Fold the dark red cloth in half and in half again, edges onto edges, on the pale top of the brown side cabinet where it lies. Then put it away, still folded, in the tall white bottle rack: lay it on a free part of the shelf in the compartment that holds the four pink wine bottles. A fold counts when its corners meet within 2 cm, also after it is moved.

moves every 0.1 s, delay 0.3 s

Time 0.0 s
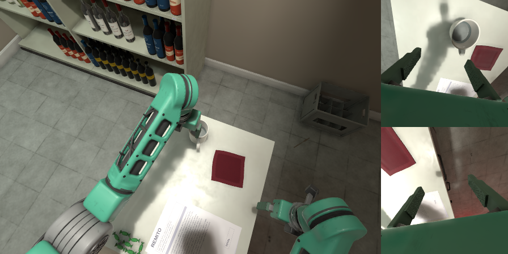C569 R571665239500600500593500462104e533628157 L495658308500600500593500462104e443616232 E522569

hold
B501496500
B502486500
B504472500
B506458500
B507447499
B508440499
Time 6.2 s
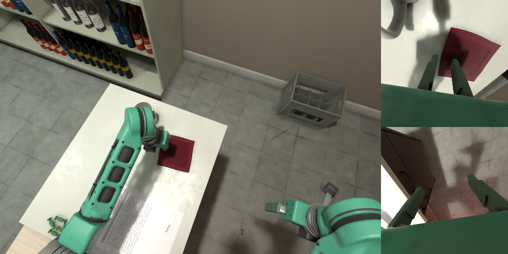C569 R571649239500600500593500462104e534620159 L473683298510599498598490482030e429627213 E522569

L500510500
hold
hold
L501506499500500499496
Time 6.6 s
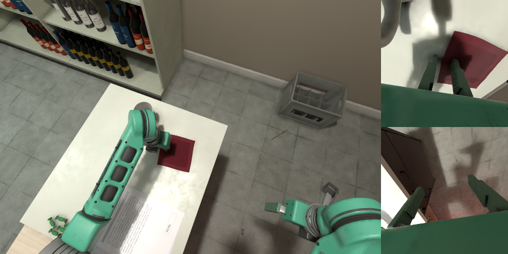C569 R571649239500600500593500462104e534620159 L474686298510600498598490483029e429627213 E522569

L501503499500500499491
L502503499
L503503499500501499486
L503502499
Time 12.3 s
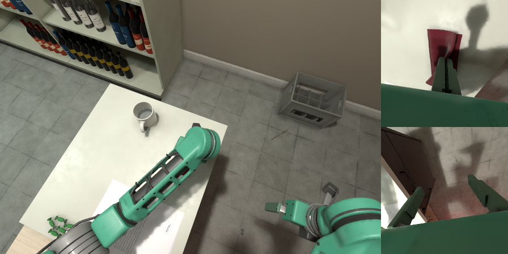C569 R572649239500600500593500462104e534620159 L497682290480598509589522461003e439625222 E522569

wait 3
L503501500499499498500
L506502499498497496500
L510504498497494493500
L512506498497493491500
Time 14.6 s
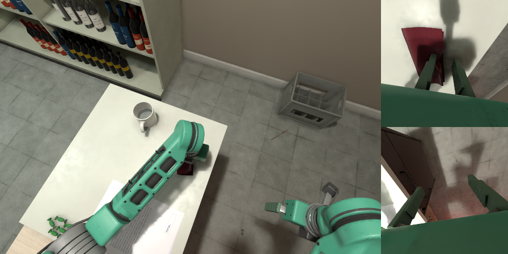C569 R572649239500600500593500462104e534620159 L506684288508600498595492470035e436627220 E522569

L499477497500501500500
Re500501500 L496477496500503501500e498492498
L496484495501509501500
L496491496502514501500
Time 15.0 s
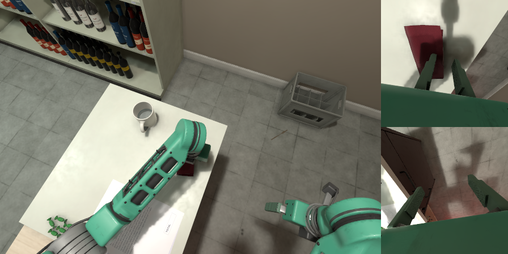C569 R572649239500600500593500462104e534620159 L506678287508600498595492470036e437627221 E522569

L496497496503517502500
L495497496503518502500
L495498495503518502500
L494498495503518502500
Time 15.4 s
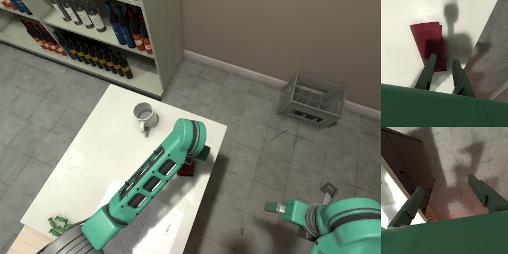C569 R572650239500600500593500462104e534621160 L505675286506600499589494454036e436625219 E522569

L494499494503519502500
L495498494503519502500
L494499494503519502500
L493499494504518502497
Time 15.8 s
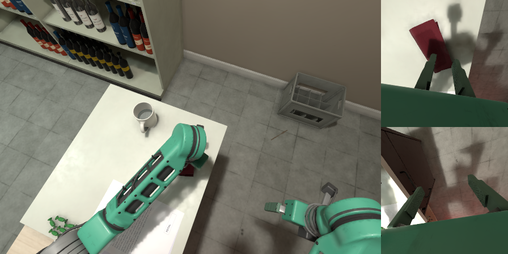C569 R572650239500600500593500462104e534621160 L502674284504600502574499433036e433625217 E522569

L493499494504518502497
L494498493503518502500
L495498494503519502500
L495499494503519502500
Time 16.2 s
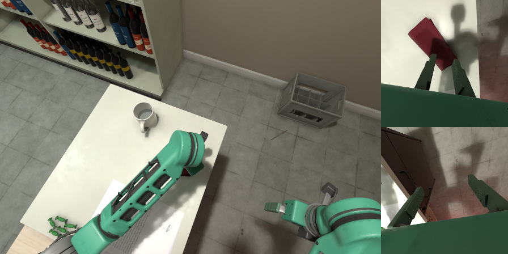C569 R572650239500600500593500462104e534621160 L500673281502600507554504416036e430625213 E522569

L494500494503518502500
L494499494503518502500
L494499494503518502500
L495498494503518502500
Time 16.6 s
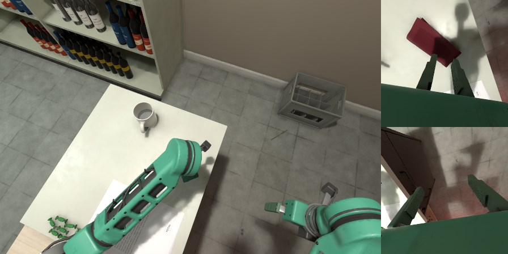C569 R572650239500600500593500462104e534621160 L498673279502600510534509406033e427624211 E522569

L495498493503519502500
L495498493503518501500
L494499494503518501500
L495500495503516502500
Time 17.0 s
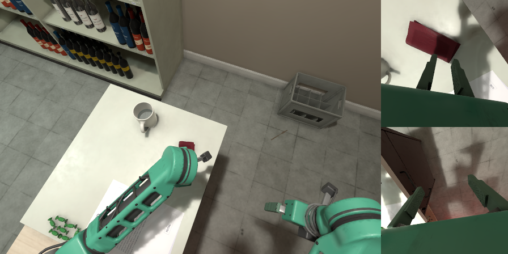C569 R572650239500600500593500462104e534621160 L496672276502599514509513401033e424624208 E522569

L497500496502512502500
L499500497501507501500
L499499499501504500500
hold
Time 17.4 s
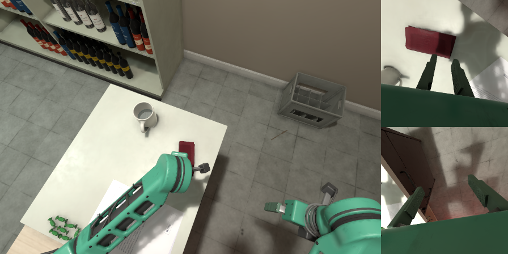C569 R572650239500600500593500462104e534621160 L494672274503598517483518403033e419623204 E522569

L499500500500501500500
hold
hold
hold
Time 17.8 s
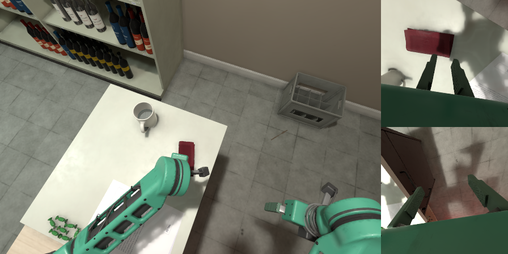C569 R572650239500600500593500462104e534621160 L493671274504598518480518404033e418622203 E522569

L503507499500497500500
L506515498500494500500
L509523497500491500500
L510525498500489500500
L508523498500492500500
L505518499500495500500
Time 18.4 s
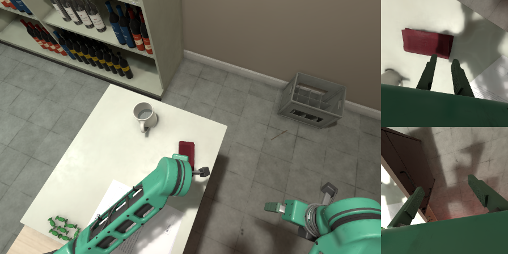C569 R572650239500600500593500462104e534621160 L495675273503598518485518403033e419624205 E522569

L502514499
L500512500
L500507500
hold
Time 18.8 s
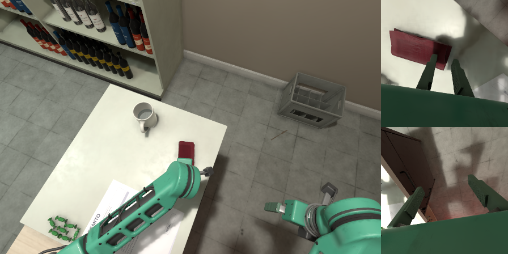C569 R572650239500600500593500462104e534621160 L497684272501598518494518402033e420626206 E522569

hold
L500502500501500500495
hold
hold
hold
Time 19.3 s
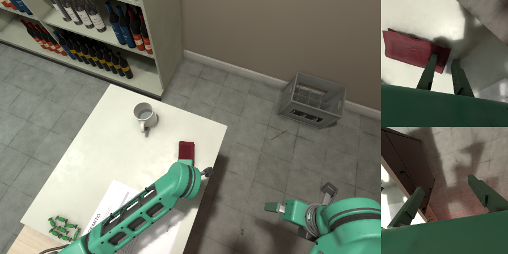C569 R572650239500600500593500462104e534621160 L498686272501598518495518402032e420626206 E522569

L499502500
hold
L499502501501500500494
L499502503503500500500
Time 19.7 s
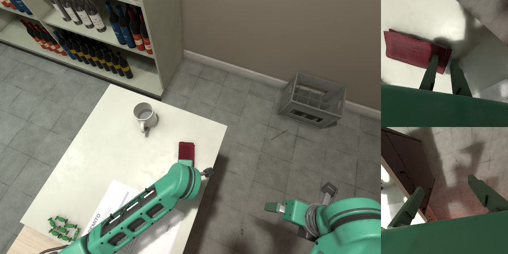C569 R572650239500600500593500462104e534621160 L498686272501598519495519402027e420626206 E522569

L500501504505500500490
L500502504507500500500
L500502504508500499491
L500502504509500499497
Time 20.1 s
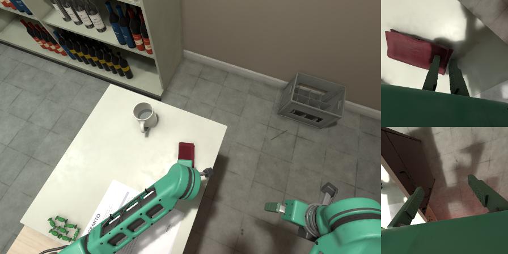C569 R572650239500600500593500462104e534621160 L498686273501598521495521402020e419626205 E522569

L500501504507500500497
L500501504
L500501504
L500502505500500500495
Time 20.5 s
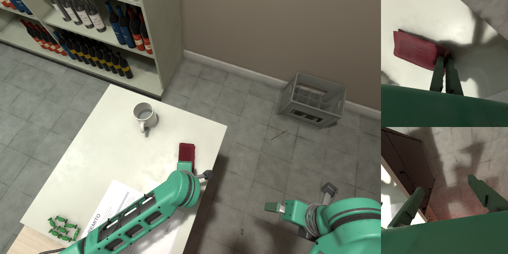C569 R572650239500600500593500462104e534621160 L498687275502595532495532405007e416626204 E522569

L500502505500500500495
L500501504
L500501503
hold
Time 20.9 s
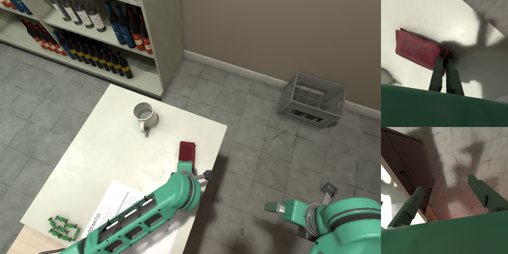C569 R572650239500600500593500462104e534621160 L498687276502594534495534406006e417626205 E522569

L500500501499500500500
L500498500495500500490
L500495500490500500500
L500492500485500501500
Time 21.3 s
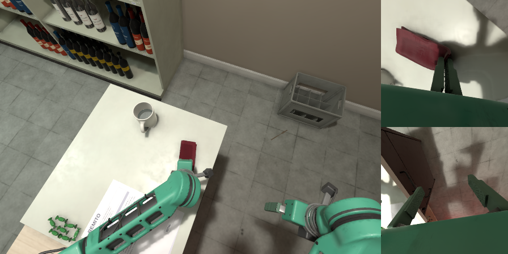C569 R572650239500600500593500462104e534621160 L498687277502594534495534406005e417626205 E522569

L500490500482500501500
L500488501480500501500
L500487503480500501500
L501485505480500501500
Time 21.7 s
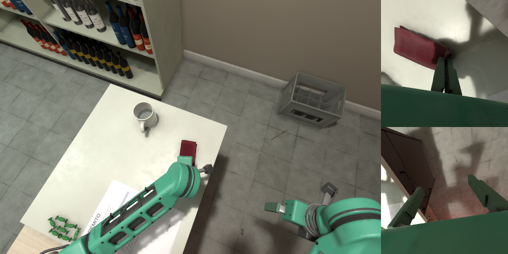C569 R572650239500600500593500462104e534621160 L498685277501598519495519402004e423626208 E522569

L501484507480500502500
L501483510480500502500
L501484511480500501500
L500486512480500501500
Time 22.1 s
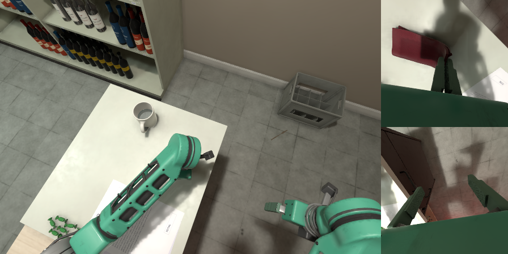C569 R572650239500600500593500462104e534621160 L498679279500600492495492400004e434623218 E522569

L500489512480500501500
L501491513480500501500
L501494513480500501500
L501497514480500501500
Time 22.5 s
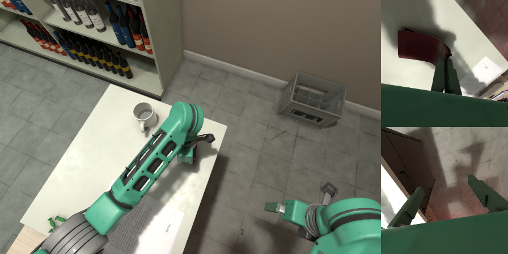C569 R572650239500600500593500462104e534621160 L498673283498594465495465406004e443616232 E522569

L500499514480500501500
L500501514482500501500
L500501511485500501500
L500500508490500501500
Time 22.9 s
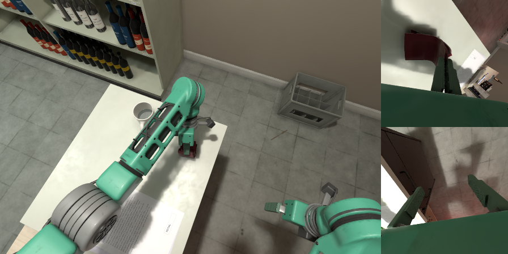C569 R572650239500600500593500462104e534621160 L499671289497581441496441419004e452604250 E522569

L500500504494500500500
L500501502497500500500
L500501501498500500500
hold
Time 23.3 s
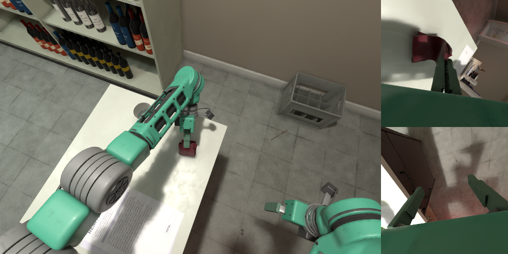C569 R572650239500600500593500462104e534621159 L499671293496568427496427432004e457596262 E522569

L500500501499500500500
hold
hold
hold
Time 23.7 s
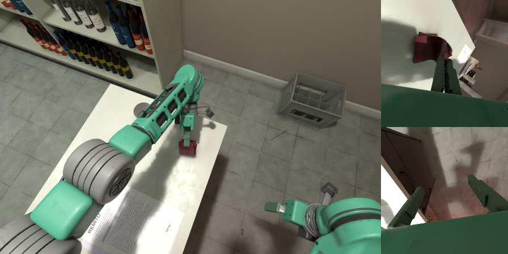C569 R572650239500600500593500462104e534621160 L499671294496566425496425434004e458595264 E522569

L503503505
L506507511
L507511514501499500500
L507513513503498500500
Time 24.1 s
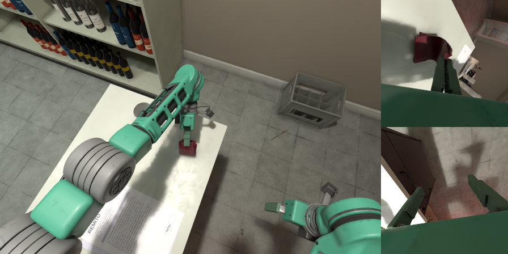C569 R572650239500600500593500462104e534621160 L499671294496566425496425434004e458596265 E522569

L503518507506499500500
L502520503508500499500
L501518501511500499500
L500512501514500499500
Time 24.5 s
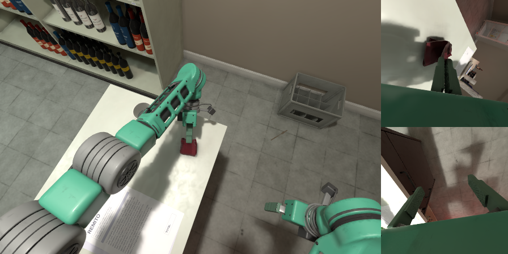C569 R572650239500600500593500462104e534621159 L501676299497568427497426432004e460600268 E522569

L500507502517500499500
L500506502518500500500
L500506503518500500500
L500505503518500499500
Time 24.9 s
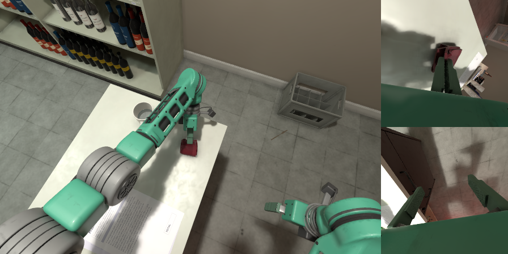C569 R572650239500600500593500462104e534621160 L502682300498579439496439421004e456611257 E522569

L500505502517500499500
L500504502515500499500
L500504502512500500500
L500503502509500500510
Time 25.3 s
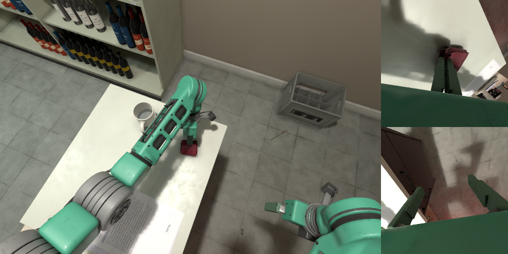C569 R572650239500600500593500462104e534621160 L502684301499592460496460408004e451620245 E522569

L500502501508500500509
L500501501507500500519
L500501503509500500500
L500501506511500500528
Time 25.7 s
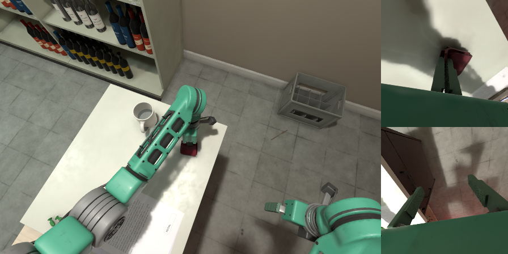C569 R572650239500600500593500462104e534621160 L502685301499597475496475403004e448623239 E522569

L500500507512500499500
L500499508511500499536
L499499508510500500500
L500498507509500500500
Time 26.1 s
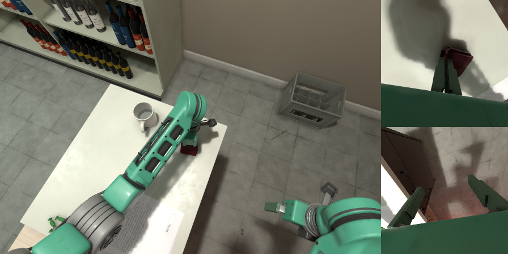C569 R572650239500600500593500462104e534621160 L502684303499599488496488401004e445626234 E522569

L500498505507500500500
L500497504505500500500
L500492503503500500500
L500485501
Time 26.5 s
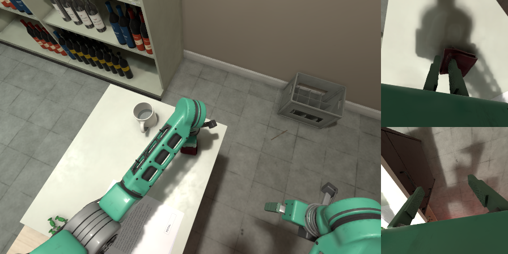C569 R572650239500600500593500462104e534621160 L502683306500600501496501400028e443627231 E522569

L500478498
L500474494501500500504
L499477485505499500500
L498484474508498500508
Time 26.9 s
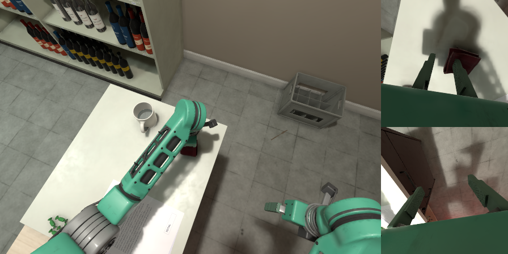C569 R572650239500600500593500462104e534621160 L502679307500600505496505400040e443627230 E522569

L498490465511498500500
L498492465511498500507
L499495473509498500500
L499498482505498500500
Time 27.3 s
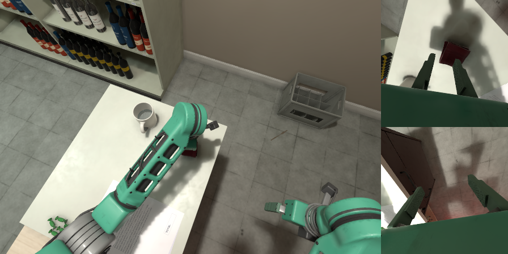C569 R572650239500600500593500462104e534621160 L501671300501599513498513401047e437628221 E522569

L500499491503499500500
L500500496
L500500498
L500500499
